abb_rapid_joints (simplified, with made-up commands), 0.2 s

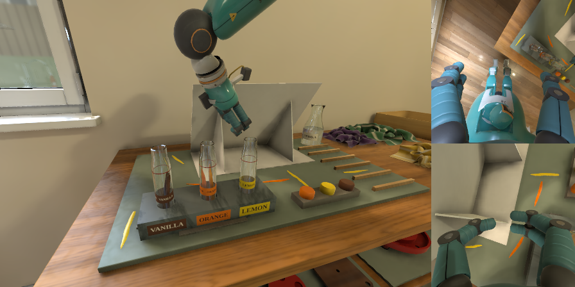R joints 114 71 -123 109 -104 81 79, 452 -424 172, 9 -60 -80, -93 24 -29, 21, tips 0 -20 130, 12 19 131, -12 18 131. L joints 121 32 -67 71 -69 107 -19, 439 -22 429, 1 0 -100, 0 -100 0, 126, tips 0 75 145, 12 -74 147, -12 -74 147. Torso joints 480. Base. Head -46 21. Camera 173 -67 294, 65 -67 -36, -72 -70 0
T_ROB_R: MoveAbsJ [113.6,71.4,-123.0,109.3,-104.1,81.5,79.5], v10, fine, tool0;
T_ROB_R: g_MoveTo 21.4;
T_ROB_R: Set_thumb [0.0,-20.0,129.8];
T_ROB_R: Set_index [11.5,18.6,130.8];
T_ROB_R: Set_middle [-11.5,18.4,130.9];
T_ROB_L: MoveAbsJ [121.5,32.0,-67.0,71.4,-69.0,107.2,-19.0], v10, fine, tool0;
T_ROB_L: g_MoveTo 126.1;
T_ROB_L: Set_thumb [0.0,75.1,145.4];
T_ROB_L: Set_index [11.5,-74.0,146.6];
T_ROB_L: Set_middle [-11.5,-74.0,146.6];
Set_torso [480.3];
Set_base [0.0,0.0,0.0];
Set_head [-45.8,21.1];

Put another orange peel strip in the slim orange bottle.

T_ROB_R: MoveAbsJ [110.7,77.9,-122.1,108.8,-102.7,74.6,77.4], v200, fine, tool0;
T_ROB_R: g_MoveTo 21.7;
T_ROB_R: Set_thumb [0.0,-20.0,130.1];
T_ROB_R: Set_index [11.5,18.3,131.1];
T_ROB_R: Set_middle [-11.5,18.5,130.8];
T_ROB_L: MoveAbsJ [121.4,31.9,-67.1,71.3,-69.0,107.2,-19.1], v10, fine, tool0;
Set_head [-45.7,21.0];
